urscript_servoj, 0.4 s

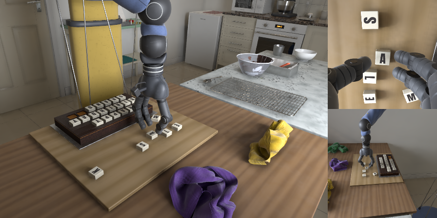R joints 83 32 -119 88 -56 -5 -44, 778 -223 59, 1 0 -100, -99 -16 -1, 36, tips 0 -30 177, 15 28 178, -15 29 178. Torso joints 884. Base. Camera 1334 -627 475, -69 56 -46, 61 79 4
servoj([1.4556, 0.5651, -2.0827, 1.5287, -0.9850, -0.0867, -0.7681])
rq_move(195)
set_thumb([0.000, -0.030, 0.177])
set_index([0.015, 0.028, 0.178])
set_middle([-0.015, 0.029, 0.178])
set_torso([0.884])
set_base([0.000, 0.000, 0.0000])

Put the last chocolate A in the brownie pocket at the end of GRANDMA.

servoj([1.4415, 0.5604, -2.0852, 1.5166, -0.9751, -0.0945, -0.7741])
set_thumb([0.000, -0.029, 0.177])
set_base([0.000, 0.000, 0.0004])
